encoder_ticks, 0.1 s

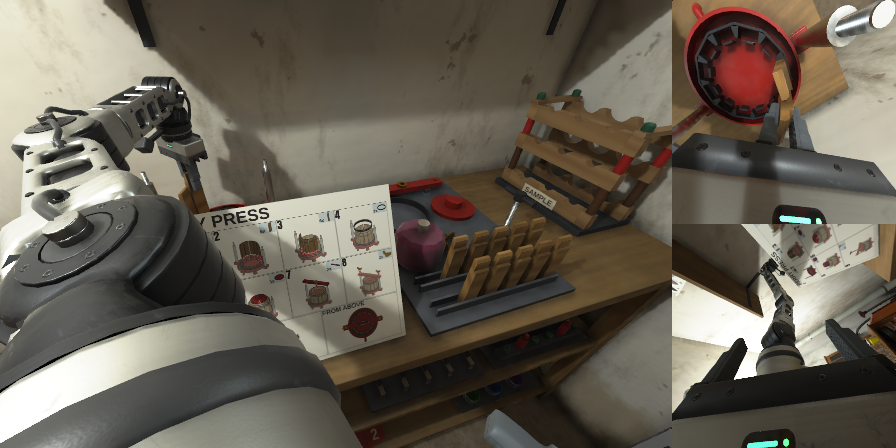R joints 54 48 -94 141 -8 12 0, 168 60 274, -25 96 11, -50 -3 -86, 110. L joints 102 105 -96 46 -98 91 146, 120 778 173, -1 3 -100, -43 90 3, 15. Torso joints 476. Base. Head 57 38. Camera 87 73 522, 43 66 -61, 84 -54 0
2667,2591,984,3653,1960,2184,2046,110,3213,3243,953,2566,936,3083,3711,15,476,0,0,2048,2699,2479

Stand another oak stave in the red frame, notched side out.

2667,2591,984,3652,1961,2185,2046,110,3215,3250,941,2575,945,3072,3713,0,476,0,0,2048,2699,2479
